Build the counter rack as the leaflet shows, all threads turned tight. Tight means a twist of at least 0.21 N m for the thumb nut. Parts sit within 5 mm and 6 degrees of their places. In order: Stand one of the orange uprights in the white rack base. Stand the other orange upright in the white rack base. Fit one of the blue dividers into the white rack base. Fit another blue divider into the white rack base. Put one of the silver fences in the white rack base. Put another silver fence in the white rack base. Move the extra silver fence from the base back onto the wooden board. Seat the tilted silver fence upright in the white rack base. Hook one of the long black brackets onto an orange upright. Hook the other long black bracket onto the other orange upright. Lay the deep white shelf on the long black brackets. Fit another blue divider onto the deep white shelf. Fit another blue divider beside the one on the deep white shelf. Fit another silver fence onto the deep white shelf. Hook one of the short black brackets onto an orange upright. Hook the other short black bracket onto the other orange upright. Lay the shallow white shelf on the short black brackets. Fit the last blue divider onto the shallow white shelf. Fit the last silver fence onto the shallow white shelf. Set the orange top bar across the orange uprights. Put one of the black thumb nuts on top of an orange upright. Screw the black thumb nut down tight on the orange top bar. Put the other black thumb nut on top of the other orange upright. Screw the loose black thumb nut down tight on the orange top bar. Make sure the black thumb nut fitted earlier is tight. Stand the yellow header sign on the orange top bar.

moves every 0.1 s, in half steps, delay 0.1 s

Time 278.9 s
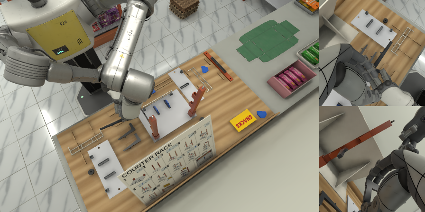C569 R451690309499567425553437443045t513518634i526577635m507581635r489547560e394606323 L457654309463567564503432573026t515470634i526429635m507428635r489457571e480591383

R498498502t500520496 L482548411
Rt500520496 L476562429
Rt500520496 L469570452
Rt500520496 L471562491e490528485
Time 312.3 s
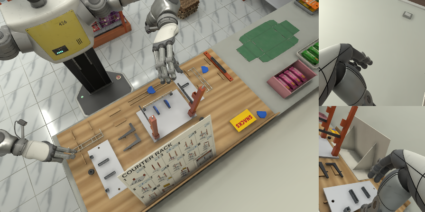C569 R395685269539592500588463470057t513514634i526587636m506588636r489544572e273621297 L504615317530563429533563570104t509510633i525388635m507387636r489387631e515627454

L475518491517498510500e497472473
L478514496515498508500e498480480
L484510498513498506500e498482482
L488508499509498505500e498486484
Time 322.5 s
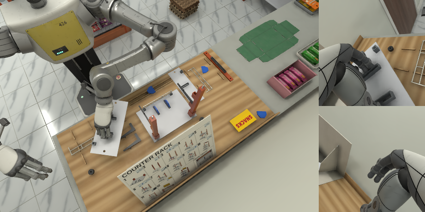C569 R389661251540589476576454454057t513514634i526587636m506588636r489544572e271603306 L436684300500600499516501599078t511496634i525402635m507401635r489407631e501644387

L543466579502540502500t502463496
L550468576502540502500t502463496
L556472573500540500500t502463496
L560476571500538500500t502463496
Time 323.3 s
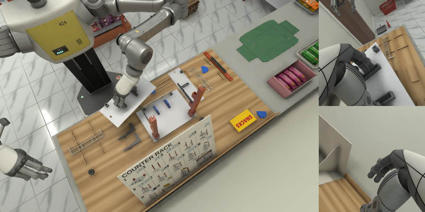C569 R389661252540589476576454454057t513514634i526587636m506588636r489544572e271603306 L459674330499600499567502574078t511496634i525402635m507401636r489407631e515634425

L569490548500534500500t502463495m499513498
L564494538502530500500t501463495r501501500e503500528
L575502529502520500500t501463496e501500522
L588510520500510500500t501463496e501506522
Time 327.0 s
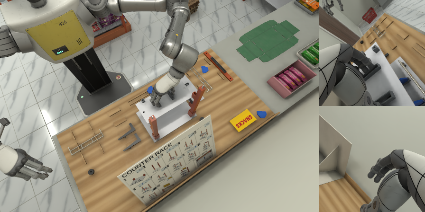C569 R389661252540589476576454454057t513514634i526587636m506588636r489544572e271603306 L499683331506599486585502553078t511496634i525402635m506402635r489407632e517641435

L498506502t501463496m500512499
L500504500t501463496
L500504500t501463496
L500504500t501463496
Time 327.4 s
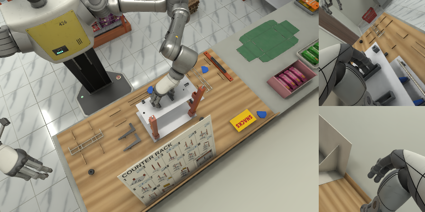C569 R389661252540589476576454454057t513514634i526587636m506588636r489544572e271603306 L499685330506599486585502553078t511496634i525402635m506401635r489407632e517642435

L500504500t501463496
Lt501463496
Lt501464496
Lt501464496
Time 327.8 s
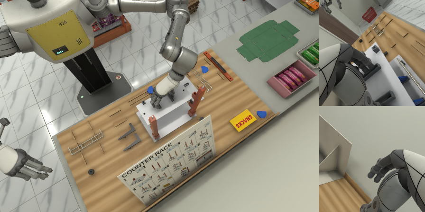C569 R389661252540589476576454454057t513514634i526587636m506588636r489544572e271603306 L499687330506599486585503553078t511496634i525402635m506401635r489407632e517642435

Lt501463496
L500500502t500476498i499514500m500508499
Lt500494500i500503500m500502500r500501500
Lt500501500i500499500m500499500r500499500
hold
Lt500500501i500499500m500499500r500498500
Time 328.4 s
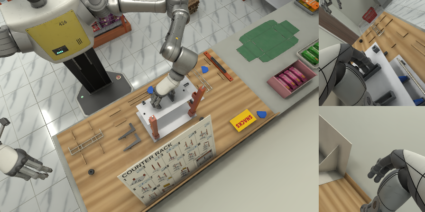C569 R389661252540589476576454454057t513514634i526587636m506588636r489544572e271603306 L499687330506599485585503553082t511498634i525400635m506400635r489407632e517643435

Lt500500501m500499500r500498500
Lt500503500i500497500m500496500r500496500
Lt499507499i500493500m500493500r500490500
Lm500495500r500488500
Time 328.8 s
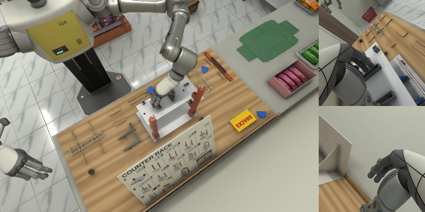C569 R389661252540589476576454454057t513514634i526587636m506588636r489544572e271603306 L499687330506599485585502553086t510500634i525398635m507397635r489404632e517643435

Lt499504500i500497500
hold
Lt500499500
hold
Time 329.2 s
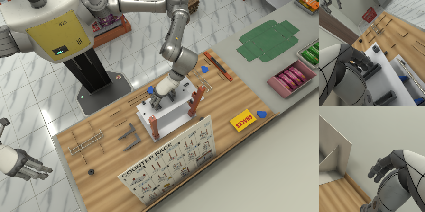C569 R389661252540589476576454454057t513514634i526587636m506588636r489544572e271603306 L499687330506599486585502553095t510504634i525393635m507394635r489393632e517643435

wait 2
L497480506
L495460507e500480498
L495450509e500476498
L495454507e498478502
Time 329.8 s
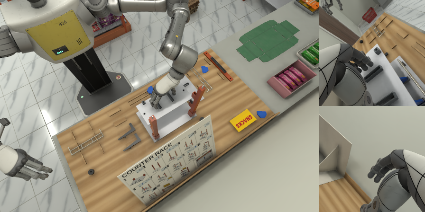C569 R389661252540589476576454454057t513514634i526587636m506588636r489544572e271603306 L499683331506599486585502553095t510504634i525393635m507394635r489393632e517640435

L497472506
hold
hold
hold
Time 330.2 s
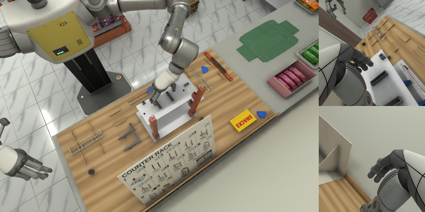C569 R389661252540589476576454454057t513514634i526587636m506588636r489544572e271603306 L498677331506599485585502553095t510504634i525393635m507394635r489393632e517637436

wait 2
Li499500500m500501500
Lt500502500i497498500m499515498r499508500
Lt499504500i494496500m499544482r498538492
Lt499505499i493496499m499552461r499559467
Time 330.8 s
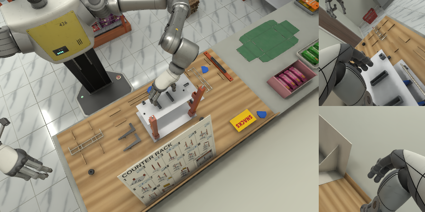C569 R389661252540589476576454454057t513514634i526587636m506588636r489544572e271603306 L498677331506599486585502553094t510505634i524393635m506398635r489395632e517637436

Li494497499m501540451r501551450
Li498499500m501517465r502525451
Lt500501500i499497499r501505472
Lm500501494
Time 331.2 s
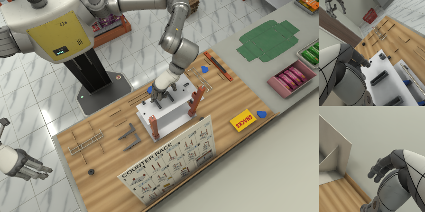C569 R389661252540589476576454454057t513514634i526587636m506588636r489544572e271603306 L498677331506599486585502553073t509510633i517389635m506452586r489457583e517637436

Li499500500r500500496
hold
L502486504500498502500t501494501i500503501r500500499
L507466509502494504500t502491501i500506501
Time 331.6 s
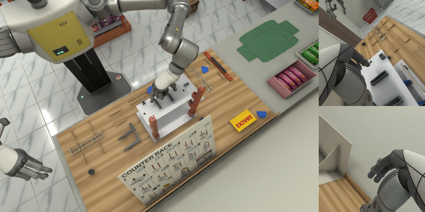C569 R389661252540589476576454454057t513514634i526587636m506588636r489544572e271603306 L498677331506599486585502553074t509510633i517388634m506453580r489457572e517637436

L523464525503488506500t502489501i500509501
L543484543507482513500t502490500i500510500
L562508559508476517500t502490500i500510500
L571522566510472519500t502491500i500510500
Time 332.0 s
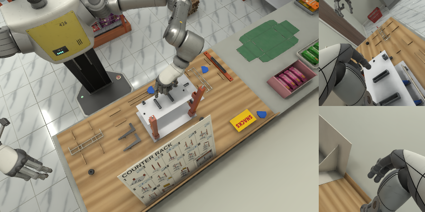C569 R388661252540589476576454454057t513514634i526587636m506588636r489544572e271603306 L503672336502599488580505560056t511498634i516398636m506453580r489457571e517635440

L575528569510470519500t502490500i500511500e496496554
L575532569510468521500t500498500i500503500
L573534569510468521500t501487499i501513499m500500498r500499498
L571538568512470519500t500501500i500501500m501500500r500499500
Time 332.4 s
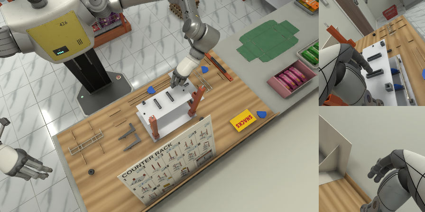C569 R389661252540589476576454454057t513514634i526587636m506588636r489544572e271603306 L517677348491599493566511574040t512488634i517410636m506453580r489457571e516634453

L571538568512470519500t500499500i499502500m500500501r500500501
L573538569512470519500
L573536569510470519500
L571538568510470519500e499508510
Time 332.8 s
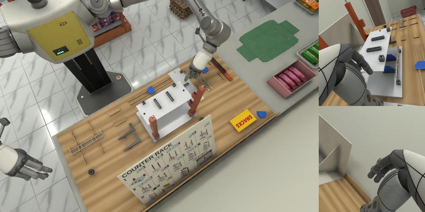C569 R389661252540589476576454454057t513514634i526587636m506588636r489544572e271603306 L534686365475597498543513589036t513486634i516413636m506453580r489456572e515636461

L570538570512470519500
L571536568512470519500
L569540568510470519500
L569542568510470519500
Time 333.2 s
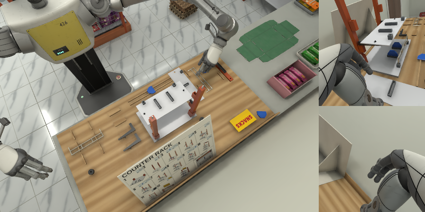C569 R389661252540589476576454454057t513514634i526587636m506588636r489544572e271603306 L549694379460592498520511597036t513486634i516413636m506453581r489457572e514639463

L567544566512470519500
L563548564512470519500
L550552554510474517500
L533552542509478513500
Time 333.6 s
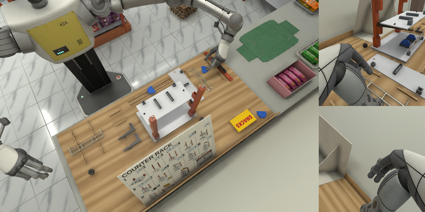C569 R389661252540589476576454454057t513514634i526587636m506588636r489544572e271603306 L563703393448585494496505600036t513486634i516413636m506453581r489457572e515646459

L515546526507484509500e504524468
L499538510e502516480
L494522499e499510490
L494510499e501510492
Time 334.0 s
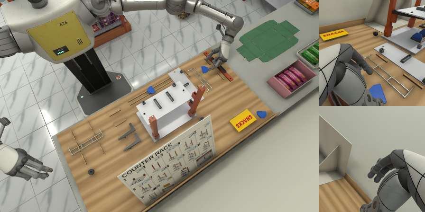C569 R389661252540589476576454454057t513514634i526587636m506588636r489544572e271603306 L568713399442581490484500599036t513486634i516413636m506453581r489457572e516652454

hold
hold
hold
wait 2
L494496499
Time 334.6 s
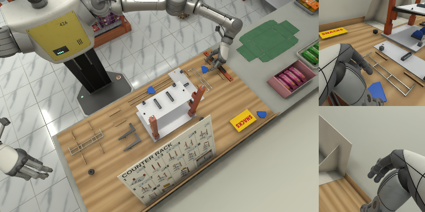C569 R389661252540589476576454454057t513514634i526587636m506588636r489544572e271603306 L567715399442581491484500599036t513485634i516413636m506453581r489457572e516653453

hold
hold
hold
L490508499504500500500
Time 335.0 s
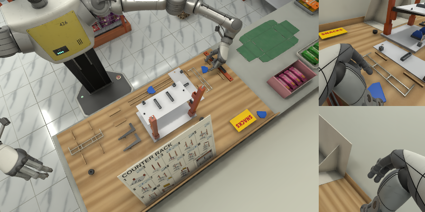C569 R389661252540589476576454454057t513514634i526587636m506588636r489544572e271603306 L567715399443581491484500599036t513485634i516413636m506453581r489457572e516652454

L484520496506500501500
L486528496e499508490
L490530499502500500500
L494524499
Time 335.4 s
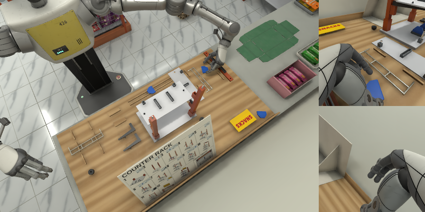C569 R389661252540589476576454454057t513514634i526587636m506588636r489544572e271603306 L565720398442581493485497599036t513485634i516413636m506453581r489457572e516653455

L496516500
L498504500
hold
hold
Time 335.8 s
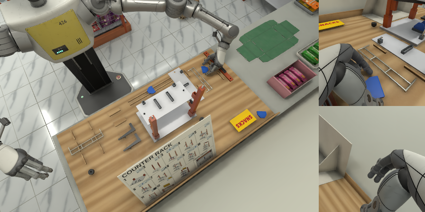C569 R389661252540589476576454454057t513514634i526587636m506588636r489544572e271603305 L565723398442581494485497599036t513485634i516413636m506453581r489457572e516655453

hold
L496498502
L496500502
Li501500500
Li501501500
hold
Lt500498500i500505500m500500499r500500499
Lt500490499i500512499m500500497r500500497
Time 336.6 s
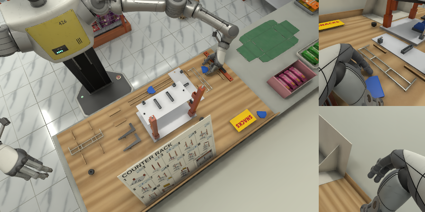C569 R389661252540589476576454454057t513514634i526587636m506588636r489544572e271603305 L565723398442581494484497599036t513485634i517413636m506453581r489457572e516655453

Lt502478497i502523496m501500496
Lt503466491i504533490r500500497
Lt502471492i503528491m500500497r500500497
Lt502473492i503527491m500500497r500500497
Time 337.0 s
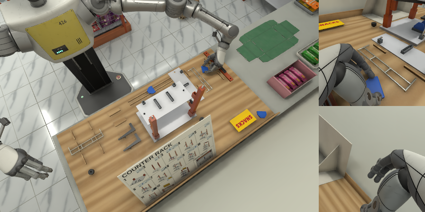C569 R389661252540589476576454454057t513514634i526587636m506588636r489544572e271603305 L565723398442581494485497599019t515474633i518426634m507453577r489456569e516655453

Lt502472491m500500497r500500497
L498498502t502472491i503528490m500500497r500499497
Lt502472490m500500497r500499497
Lt502472490m500500497r500499497
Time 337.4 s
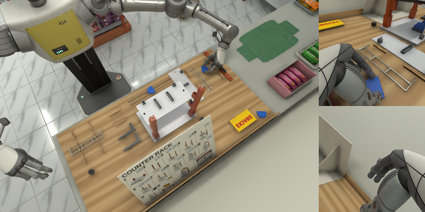C569 R389661252540589476576454454057t513514634i526587636m506588636r489544572e271603305 L565723398442581494485496599018t515474634i518426635m507453574r489456565e516655453

L498498502t502471490m500500497r500499497
Lt502471491m500499497
L498496502t502471491r500499498
Lt502471490r500499499
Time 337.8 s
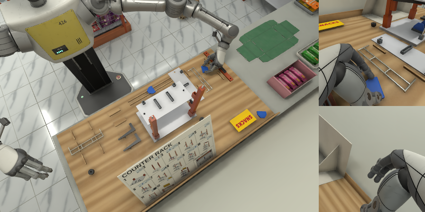C569 R389661252540589476576454454057t513514634i526587636m506588636r489544572e271603305 L565723398442581494485497599018t515474634i516427635m507453569r489455561e516655453

L498494500t502475492i504524492m500499499r500499499
L498494500t501483495i503516495r500499499
Lt500490498i502510498m500499499
Lt500490498
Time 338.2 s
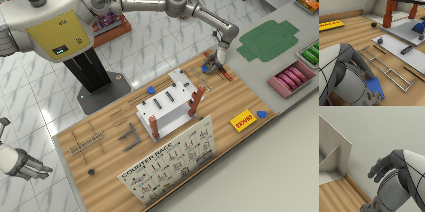C569 R389661252540589476576454454057t513514634i526587636m506588636r489544572e271603305 L565723398442581494485497599019t515474634i516427635m507452568r489454560e516655453

Lt500490498
Lt500490497r500500501
L496492502t500490497
L496472502502498498500t500490497
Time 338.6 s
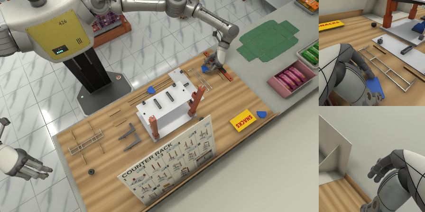C569 R389661252540589476576454454057t513514634i526587636m506588636r489544572e271603305 L565723398442581494485497599020t515474633i517427635m507451567r489453560e516655453

L496446500503498492500t500490498
L489424495506496483500t500490498
L478414485509494475500t500490498
L463410472510492469500t500488498i501511497
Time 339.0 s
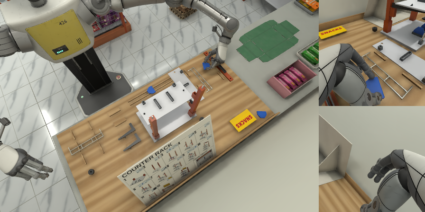C569 R389661252540589476576454454057t513514634i526587636m506588636r489544572e271603306 L565713398447585495483495598020t515475633i517427635m507451567r489453560e515646462

L450412458510492467500t501484496i502515495
L439418449510492465500t501481495i503518494
L434424442510492465500t501477494i503521493
L430428440512492465500t502474492i503524491
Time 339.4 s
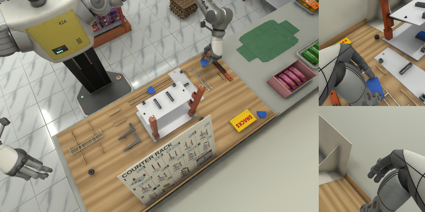C569 R389661252540589476576454454057t513514634i526587636m506588636r489544572e271603305 L555694388472596501474491596020t514475633i517427635m507451567r489453560e509627476

L429434438512492465500t502471491i503527490
L427440435510492465500t502471491
L427444433510492465500t503471490
L425448431510492465500t503470490e522512452
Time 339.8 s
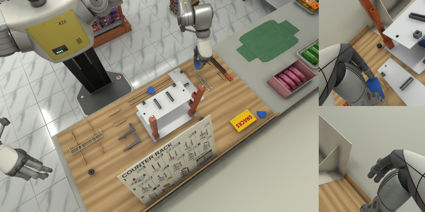C569 R389661252540589476576454454057t513514634i526587636m506588636r489544572e271603305 L543682377494600508467490594020t514475634i516427635m507451567r489453560e506620479

L426454429512492465500t503471490e530520433
L424460427512492465500t502471490e535526409
L422468425512492465500t502471490
L422476425510492465500t502471490
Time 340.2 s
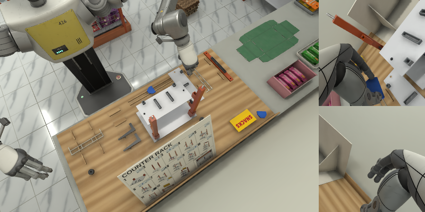C569 R389661252540589476576454454057t513514634i526587636m506588636r489544572e271603305 L526672360522596518459492591019t515474634i516427635m507451567r489453560e512624466

L420484424512490465500t502471490
L418492424512490463500t502471490
L416502422514492463500t502471490e493524328
L416510422514492465500t502471490e475494332
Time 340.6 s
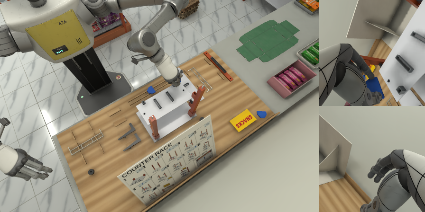C569 R389661252540589476576454454057t513514634i526587636m506588636r489544572e271603306 L510669344544585527451497587019t515474634i516427635m507451567r489453560e516631437

L418514424514492465500t502471490e456468336
L424520429512492465500t502471490e441454346
L431526436512494467500t502471490e429450361
L447534452509494473500t502471490e430456387
